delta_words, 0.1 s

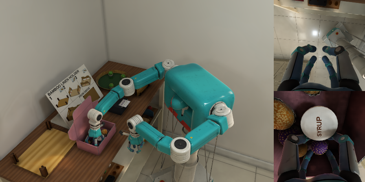R -287 1235 1089, -9 98 -19, 27 -16 -95, 52, tips 0 -33 123, 33 0 123, 0 33 123, -33 0 123. L -24 1162 985, 0 100 0, -43 0 90, 26, tips 0 20 123, 19 0 123, 0 -19 123, -19 0 123. Base. Camera 1261, -1 60 80, 100 2 0

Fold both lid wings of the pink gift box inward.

R up 2t500500500i500500500m500500500r499500500 L up 1 near 3 tipaway 0 open 1t500500501i501500500m500499500r499500500 B500500500
